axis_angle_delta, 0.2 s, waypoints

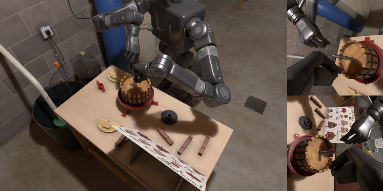R 359 47 274, 41 -15 -90, 27 96 -4, 0, tips 16 46 121, 26 52 126, 5 47 123, -10 41 60, -22 41 54. L 405 199 269, 41 -15 -90, 27 96 -3, 0, tips 17 -55 119, 27 -53 126, 5 -46 120, -10 -41 59, -21 -41 54. Base. Camera 731 750 949, -34 -53 -78, -82 57 -3

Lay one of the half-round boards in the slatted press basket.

right rotation: 0.18 0.85 -0.49 0.6; thumb: -0.1 -0.4 0.1; index: -0.2 -0.2 -0.1; middle: 0.0 0.3 0.2; ring: 0.0 0.0 0.1; little: 0.0 0.0 0.0
left position: 0.0 0.1 0.1; rotation: 0.54 0.80 -0.27 0.4; thumb: -0.2 1.3 0.4; index: 0.0 -0.1 0.0; middle: 0.0 -0.7 0.4; ring: 0.0 0.0 0.1; little: 0.0 0.0 0.1
base: 0.0 0.0 0.0
